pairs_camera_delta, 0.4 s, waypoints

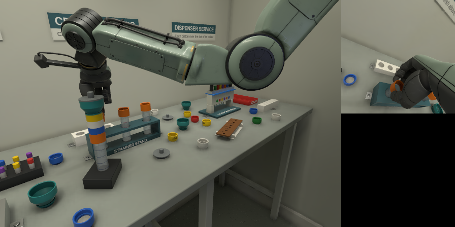R -226 8 576, 3 94 33, -29 -31 91, 26, tips 19 34 148, 32 78 149, 7 81 149, -14 51 68. Base. Camera 320, -3 -94 -33

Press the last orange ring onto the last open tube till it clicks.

position x=+0 y=-1 z=-1 rotation rx=-0.2 ry=+0.0 rz=-0.1 grip=+3 thumb thumb_x=+0 thumb_y=-2 thumb_z=+0 index index_x=+0 index_y=+2 index_z=+0 middle middle_x=+0 middle_y=+2 middle_z=+0 ring ring_x=+0 ring_y=-1 ring_z=+1 | base forward=+0 left=+0 turn_left=+0.0
